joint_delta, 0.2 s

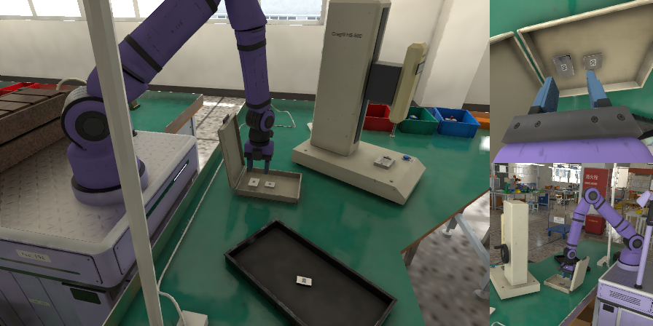R joints -36 44 5 125 -16 11 -32, 591 233 78, 0 0 -100, 100 -4 0, 49. Camera 719 -629 614, -17 84 -51, 98 20 0

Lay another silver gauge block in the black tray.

R496503498504502492500500
